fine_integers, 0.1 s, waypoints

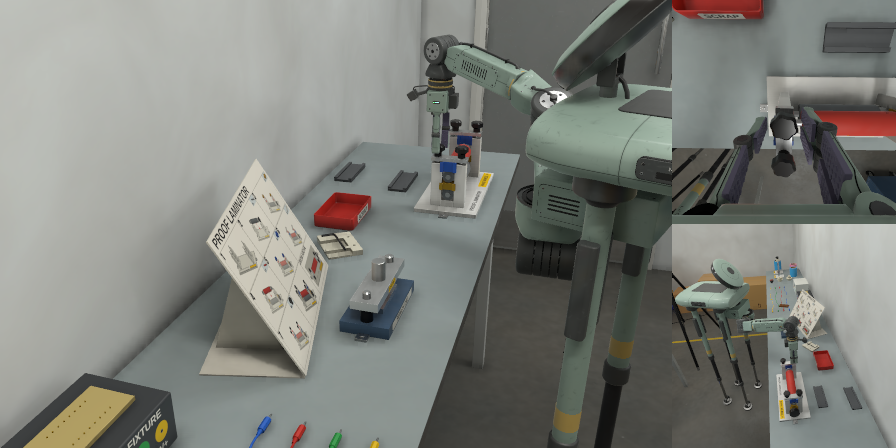R 698 -370 186, 0 1 -100, 34 -94 -1, 43. Base. Camera -208 1134 735, 59 -70 -41, -77 -64 -3
69836,-37025,18617,-30884,-5451,-14,4332,0,0,0

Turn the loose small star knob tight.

69738,-37056,18663,-30958,-5503,-17,4333,-27,51,0
